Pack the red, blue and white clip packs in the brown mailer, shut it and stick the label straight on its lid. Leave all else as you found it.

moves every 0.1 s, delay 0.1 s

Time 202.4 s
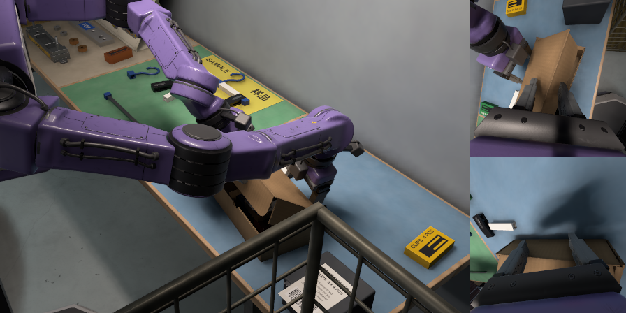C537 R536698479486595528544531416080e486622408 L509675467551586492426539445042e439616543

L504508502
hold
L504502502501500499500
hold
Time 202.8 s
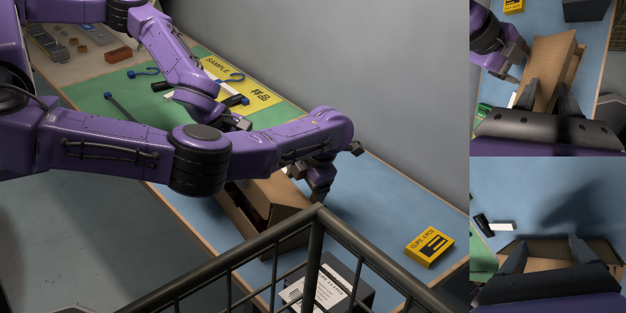C537 R536698479486595528544531416080e486622408 L510678467551586492426538445042e439619543

hold
hold
L502504501501500499500
L501506500
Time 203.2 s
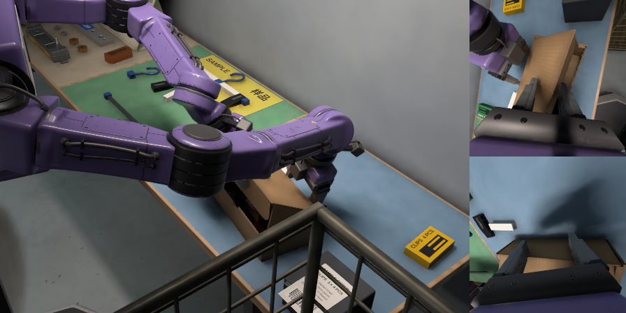C537 R536698479486595528544531416080e486622408 L510678467551586492426539445042e439619543

L500510499501501499500
L499511499
L498513498500501500500
L497512498499501501500
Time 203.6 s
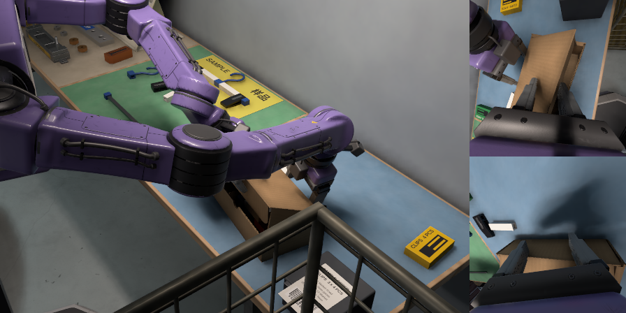C537 R536698479486595528544531416080e486622408 L509681466551585491425539446042e439620543

L497510498497503506500
L497508498495504511500
L498508498493506516500
L498508498491507518500
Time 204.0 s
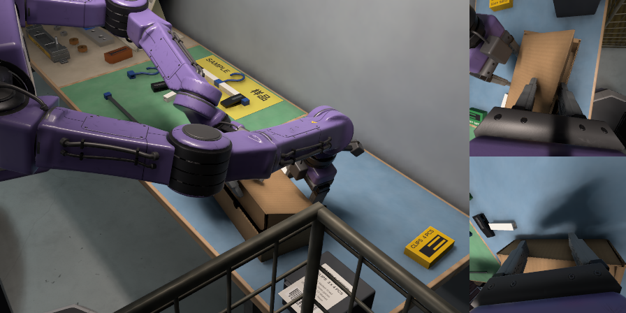C537 R536698479486595528544531416080e486622408 L507683465544589487421532448043e438622543

L499507499491506516500
L500506499493505513504
L499506499495503508500
L498507498498502505505
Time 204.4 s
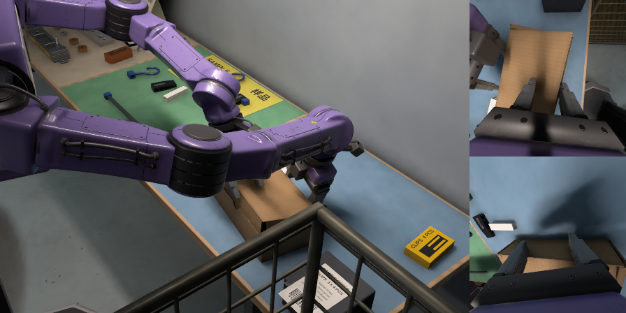C537 R536698479486595528544531416080e486622408 L506685465529593477414514451047e438624542

L496508498499501502500
L496508497500500501505
L495508497
L496508498
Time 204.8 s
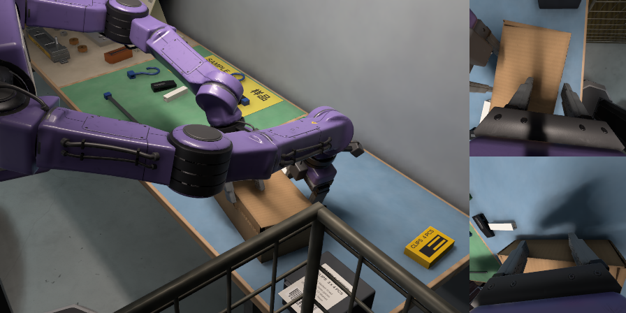C537 R536698479486595528544531416080e486622408 L506687464525594475413510452057e438625542

L497508499
L498508500
L499507500
L499507500
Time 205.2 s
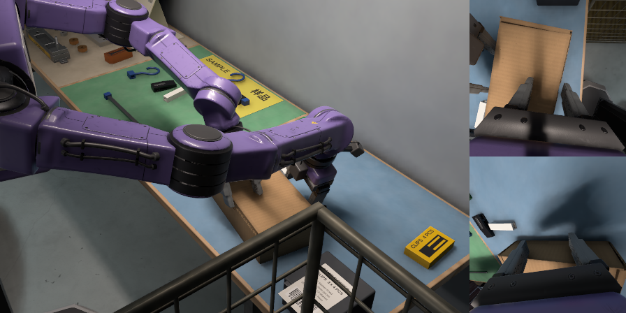C537 R536698479486595528544531416080e486622408 L505690464525594475413510452057e438627541

L500507500
L500507500
L500506500
hold
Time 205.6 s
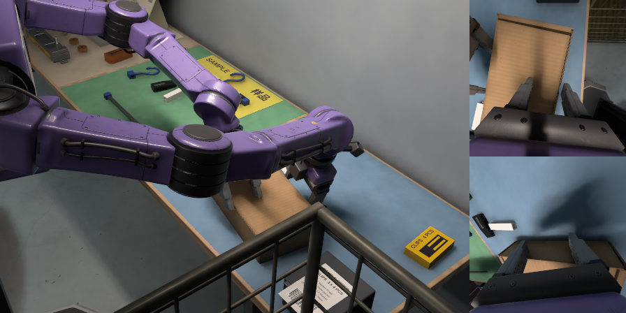C537 R536698479486595528544531416080e486622408 L505692464525594475413510452057e437628541

hold
R503498501 L500500500
R506495501 L500495500
R509486502500501500500 L500486500
R509476502 L500479500
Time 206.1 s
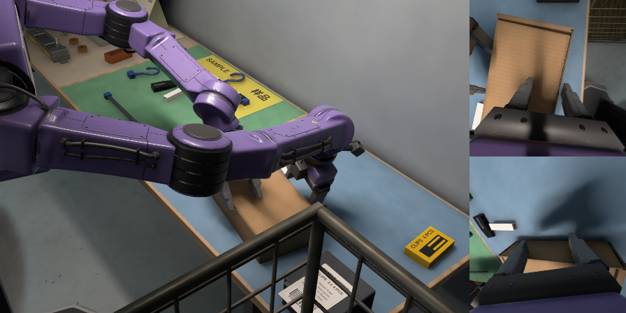C537 R537698480486595528544531416080e486622409 L505692464525594475413510452057e437627541

R507465502 L499478500
R504458501500501500500 L499483500
R501463500 L500490500
R500472500 L501495500
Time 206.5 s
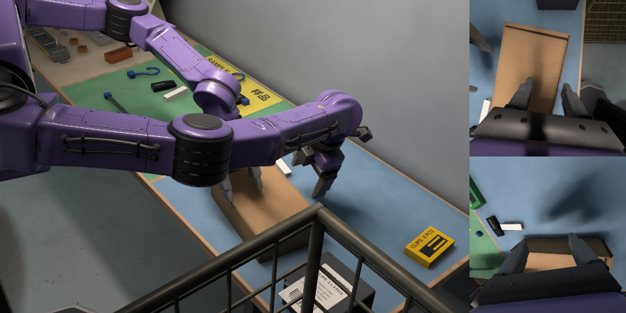C537 R539688480486595528543531415080e487617409 L504685464524594475413510452057e438624542

R500485500
hold
hold
hold
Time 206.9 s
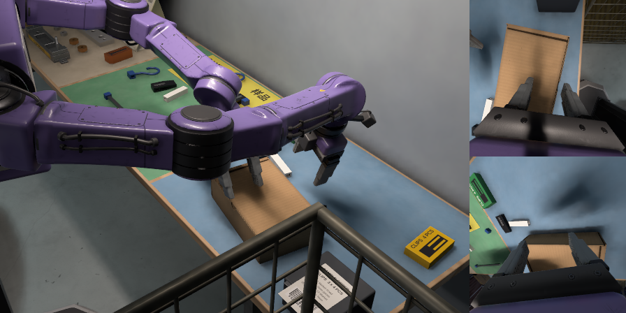C537 R539680480486595528543531415080e487613408 L505684464524594475413510452057e438623542

B499500499
B491500489
B478501471
R498498497 L497499498 B465501453
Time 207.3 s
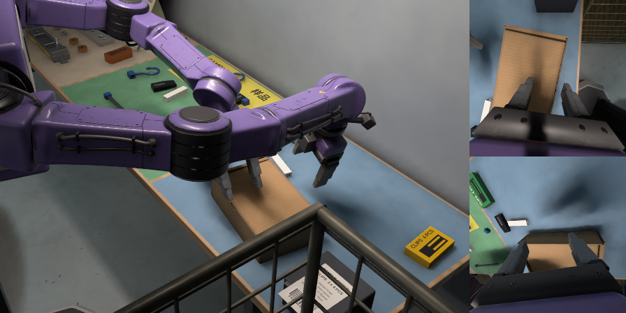C537 R538681477486595528541531414080e486613407 L504684462524594474412509453057e438623541

R496496494 L495497494500501499500 B459502445
B462502450
B473501464
L503502504
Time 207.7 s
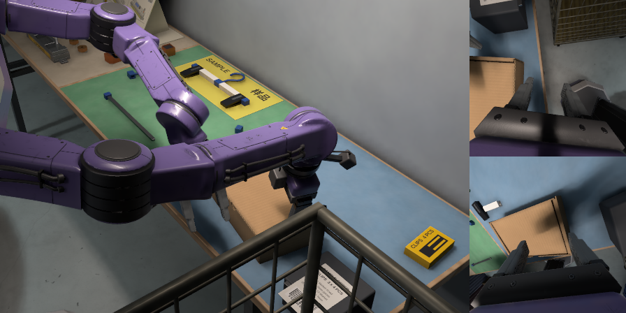C537 R523679447491595530529531409080e463613387 L486683436520593471406510467057e434624527

R505504507 L506503507
hold
hold
hold
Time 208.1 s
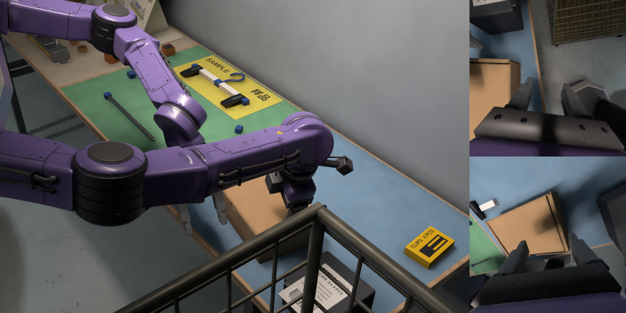C537 R523681448491595530528531409080e459613384 L486684438519593470406509468057e433624526

hold
R500500500
L502502502500499500500
hold
